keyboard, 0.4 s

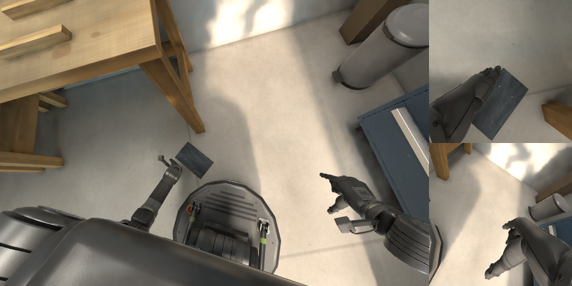R 314 549 -52, -5 98 -18, 5 19 98, 72, tips 15 -12 123, 15 106 124, 6 44 75, -10 40 66, -22 38 60. L -305 879 114, 37 67 64, 73 -64 25, 30, tips 56 -104 75, 27 -143 97, 4 -153 102, -17 -145 97, -39 -123 85. Base. Head 15 50. Camera 1011, -12 97 23, 99 12 0

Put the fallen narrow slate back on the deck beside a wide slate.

R> x1 L> d2 f37 w2 x1
